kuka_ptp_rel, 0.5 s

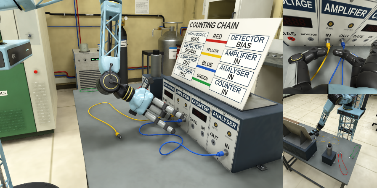R joints -6 66 -29 122 -15 -66 110, 744 -206 56, 84 -10 -52, -4 -99 13, 17, tips 0 -21 158, 30 123 158, 0 19 160, -30 125 157. Torso joints 654. Camera 442 -917 418, 24 91 -33, 97 -26 0

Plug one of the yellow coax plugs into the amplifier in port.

PTP_REL {A1 0.16, A2 0.54, A3 0.40, A4 -1.42, A5 0.28, A6 0.90, A7 0.01}
